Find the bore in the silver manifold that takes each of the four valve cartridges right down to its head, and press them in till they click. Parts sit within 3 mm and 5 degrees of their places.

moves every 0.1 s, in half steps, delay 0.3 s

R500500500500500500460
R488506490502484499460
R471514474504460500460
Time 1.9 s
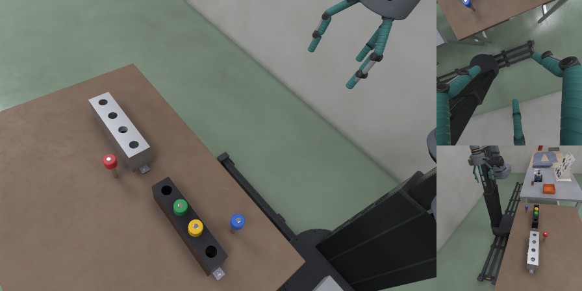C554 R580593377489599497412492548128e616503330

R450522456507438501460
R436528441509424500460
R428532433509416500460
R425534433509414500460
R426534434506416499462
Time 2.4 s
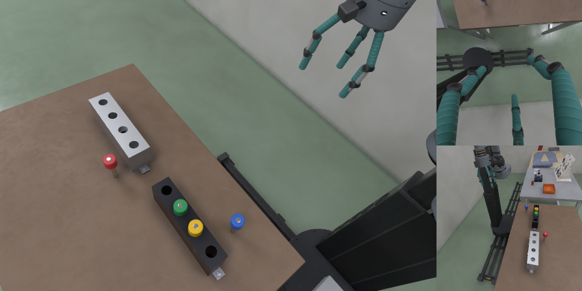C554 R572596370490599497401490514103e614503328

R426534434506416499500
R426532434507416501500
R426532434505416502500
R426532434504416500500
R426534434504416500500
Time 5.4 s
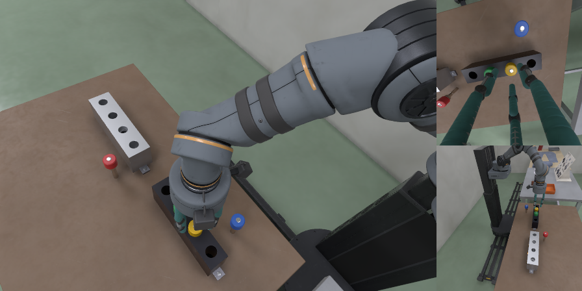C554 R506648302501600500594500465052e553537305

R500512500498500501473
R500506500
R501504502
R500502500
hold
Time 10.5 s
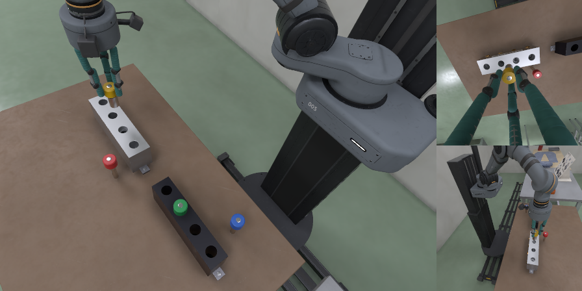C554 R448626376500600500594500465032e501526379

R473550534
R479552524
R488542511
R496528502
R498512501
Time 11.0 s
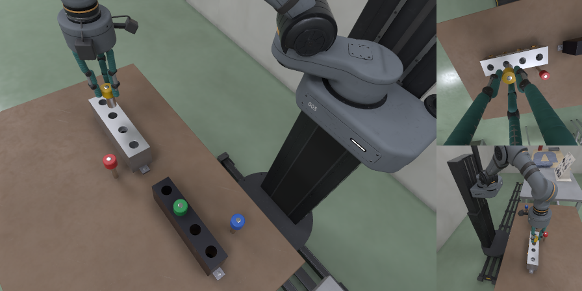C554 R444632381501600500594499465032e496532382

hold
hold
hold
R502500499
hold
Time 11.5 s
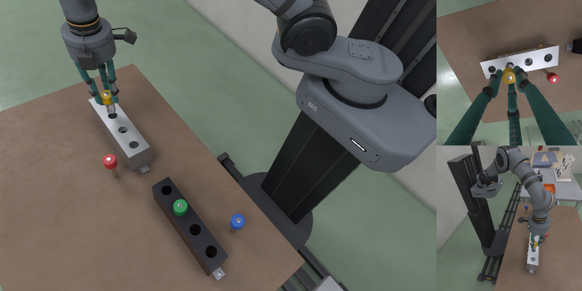C554 R442639383500600500594500465032e493537383

hold
hold
R501508497
R500516496
R500514496
R499508498
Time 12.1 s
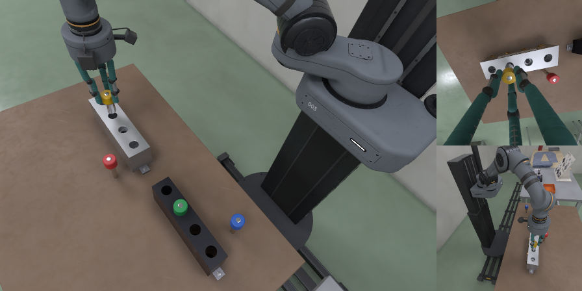C554 R442640383500600500594500465032e493537383

R502512499
R500518500
R500526500
R500530500
R500532500
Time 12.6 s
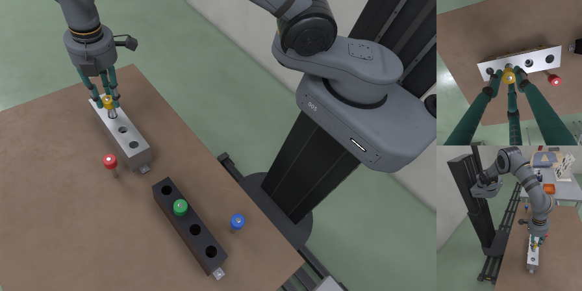C554 R442644382500600500594500465032e492538383

R500532500
R500524500
R500516500
R501516502
R500518500
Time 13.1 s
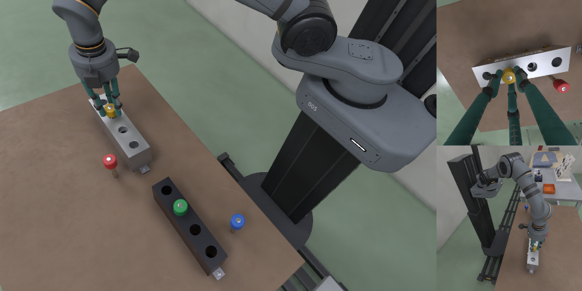C554 R442653382501600500594500465032e489543383

R500514500
hold
R500514500500500500500
hold
hold
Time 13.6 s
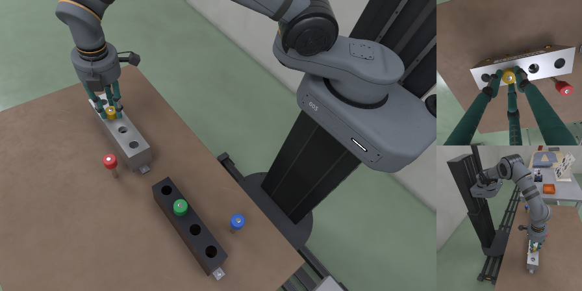C554 R442655382500600500594500465032e489545383

R500506500
R500500500
R500498500
R500496500
hold
R500494500
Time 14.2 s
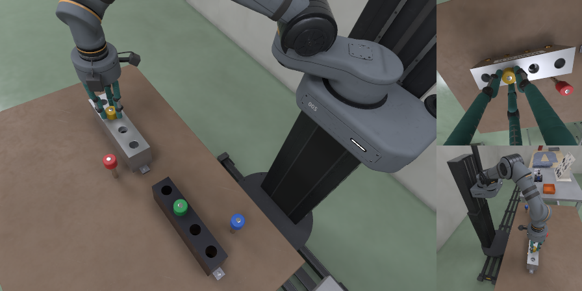C554 R442655382500600500594500465032e489545383

hold
hold
R500496500500500500515
R500496500500500500509
hold
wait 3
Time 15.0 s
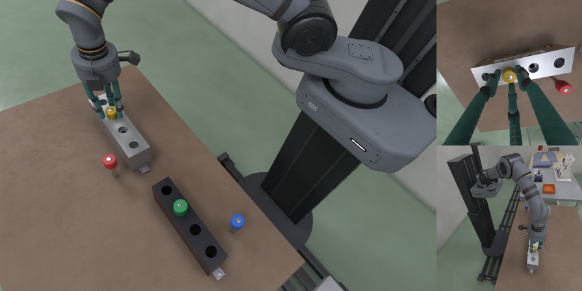C554 R442654382499600500594501465042e489544383

hold
R502474499500500500510
R502446495
R504432473
R508436446
R510458423
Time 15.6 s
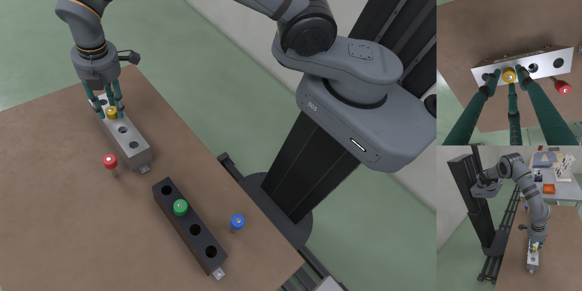C554 R442652382500600500594500465043e490543383

R512482409
R513494403
R513496403
R514506408
R513516415
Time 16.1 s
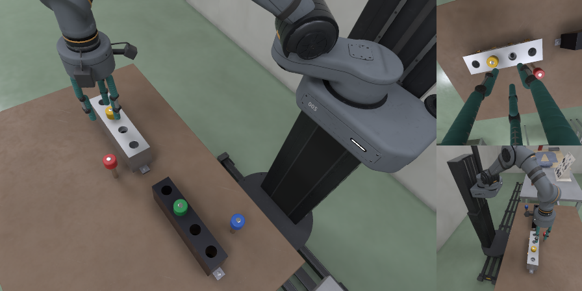C554 R445639366499600500594501465052e495534373

R508528442
R502532474
R502522495
hold
hold
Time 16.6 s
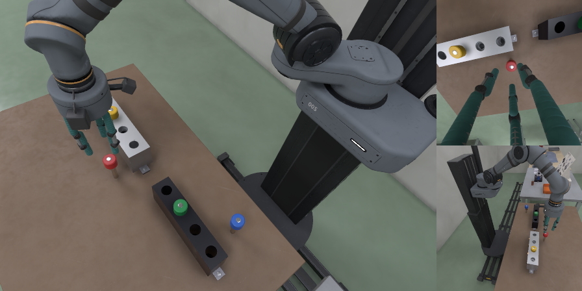C554 R448642343500600500594501465052e495535358

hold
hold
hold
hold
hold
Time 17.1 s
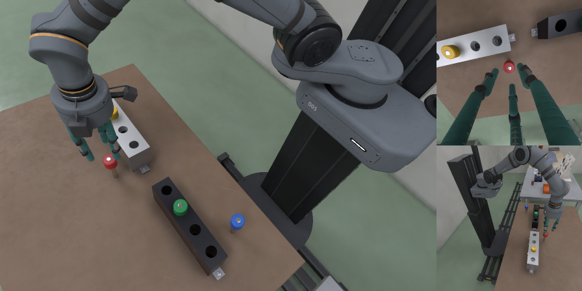C554 R449644342500600500594500465052e495536357

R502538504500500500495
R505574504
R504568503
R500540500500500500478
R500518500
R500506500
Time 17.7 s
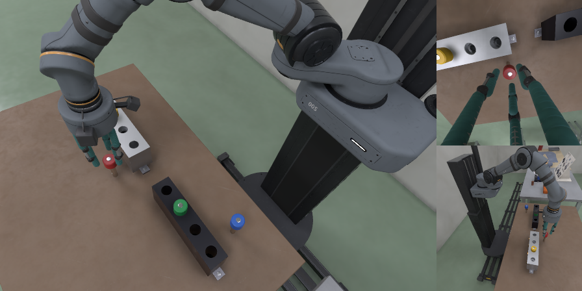C554 R449654343500600500594500465047e492541357

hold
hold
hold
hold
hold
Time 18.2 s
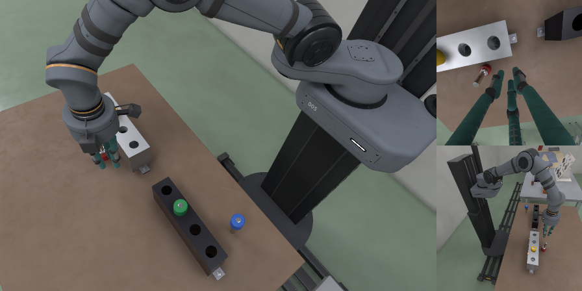C554 R449658343500600500594500465025e490544356

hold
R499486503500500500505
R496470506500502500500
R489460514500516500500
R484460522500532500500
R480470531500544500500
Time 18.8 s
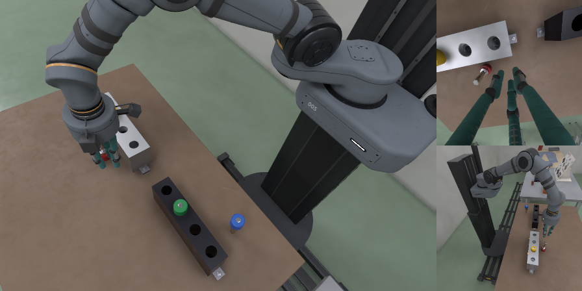C554 R449657343500600500594500465025e491543356

R475486540500552500500
R471496544500554500500
R471500544500552500500
R476502537500538500500
R482502527500522500500
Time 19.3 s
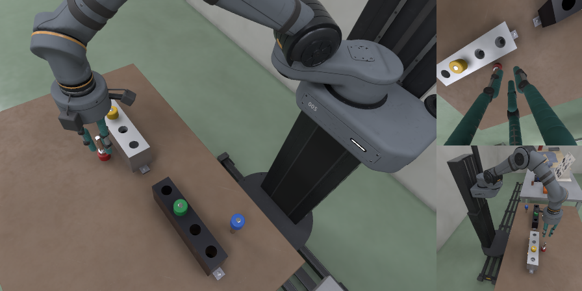C554 R444648350500600500578500437030e491540361

R491500513
hold
R500500500
hold
hold
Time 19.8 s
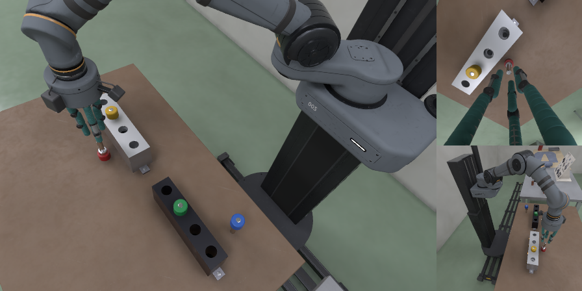C554 R439648359500600499555499417030e488544366

hold
hold
R498528501
R498552501
R498548501
R497530499500502500477
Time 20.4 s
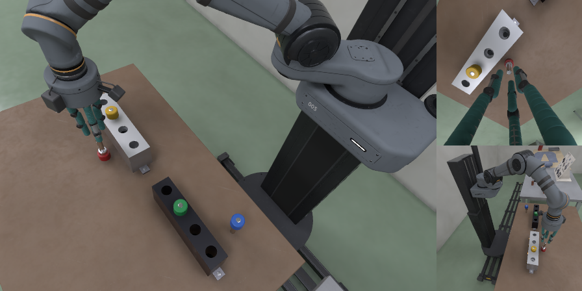C554 R438649359500600500556500417030e488544366

R500516500
R500506500501500502500
R500502500
hold
hold
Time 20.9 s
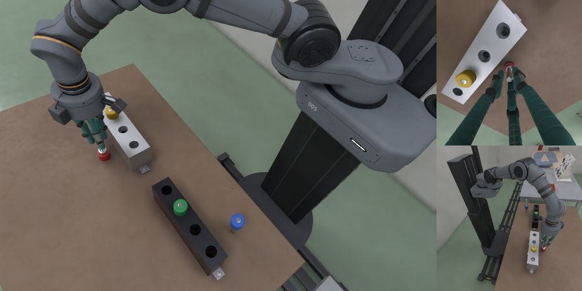C554 R438659359500600500555500416020e486551366

hold
R501488497
R501476493500502500500
R503468485501510511500
R511468477500522522500
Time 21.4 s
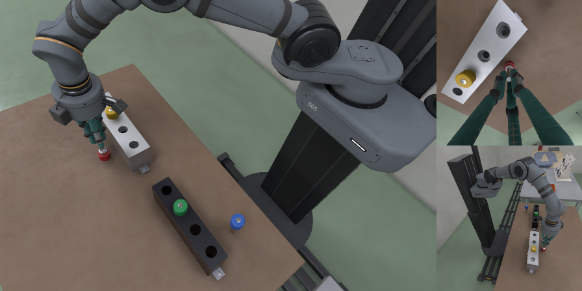C554 R438659359500600500555500417013e486550366

R517476471503526528500
R518486473505526527500
R513492473506526524500
R511496477505524522500
R511500477506522520500e524492432
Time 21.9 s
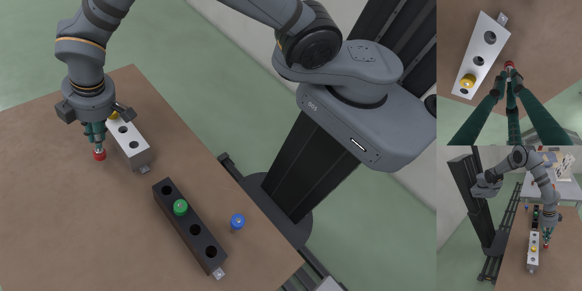C554 R441652354482598502540509409013e492538361

R511502477506518517500
R511500477508518516500
R510500479508518516500
R508502480510522520500e550530432
R508508476515530526500e550544418
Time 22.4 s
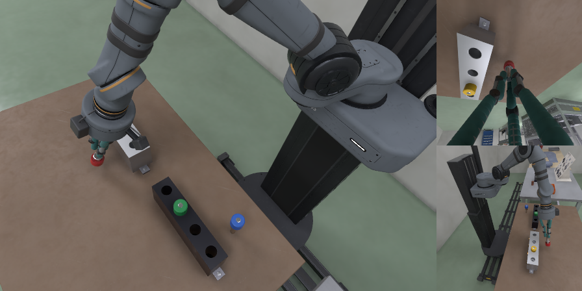C554 R444652347465593510519518404013e500533346

R506510468518534531500e550556409
R502514461523536536500
R499520458526540538500
R501528462528534537500
R503534467528520533500
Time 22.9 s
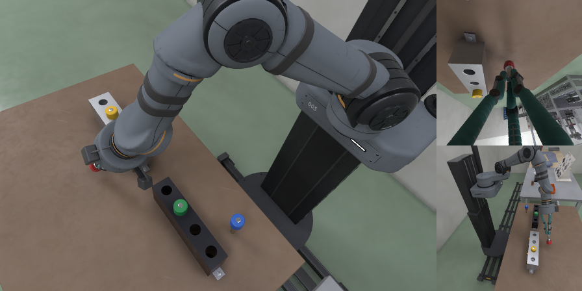C554 R447654339451582530490529405013e513542326

R506532477525508528500
R509528487520502521500
R506524495513500516500
R502518499507500510500
R500510500
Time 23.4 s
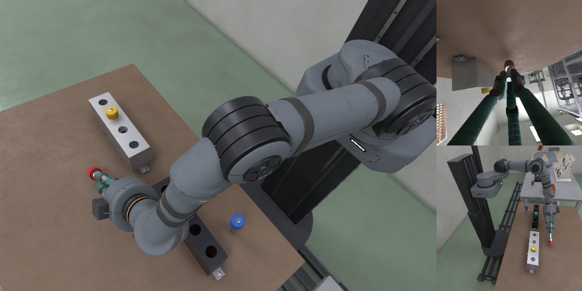C554 R448663330440555557461542418013e518569303

hold
hold
hold
hold
R500500500503500501514
R500502500501500502504
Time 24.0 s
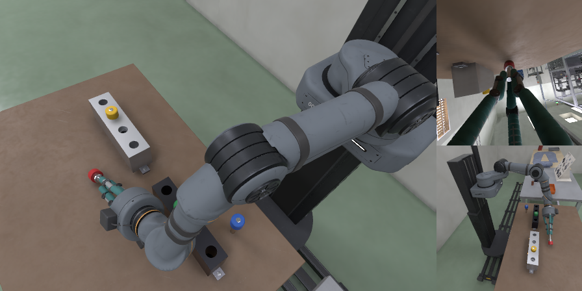C554 R449666329436549560458543420013e520578300

R500502500500500500500
hold
hold
hold
R500500500500500500504
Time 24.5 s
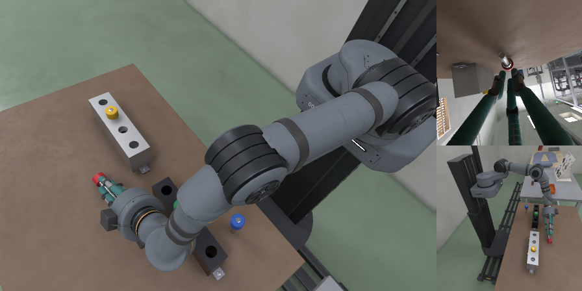C554 R449666329436549560458544420017e520579300

hold
R500500500500500500510
hold
hold
hold
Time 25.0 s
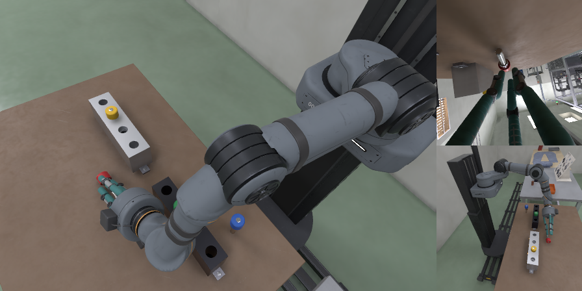C554 R449666329436549560458544420022e520579300

R500498500500500500526
R500492500
R498482501496500497500
R497470504486502485500
R495464507476502474500
